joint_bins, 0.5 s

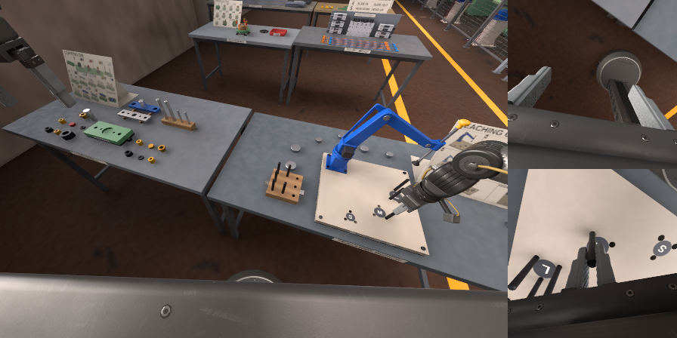R joints 97 72 -123 103 -64 -4 94, 403 -529 78, 0 0 -100, -42 91 0, 11. L joints -12 144 21 104 -73 51 129, 420 435 491, 0 0 -100, 0 -100 0, 110. Torso joints 807. Base. Head 2 52. Camera 125 2 670, 61 2 -79, 3 -100 0

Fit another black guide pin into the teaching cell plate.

122 126 128 124 134 127 126 0 128 128 128 128 128 128 128 255 129 128 128 128 128 128
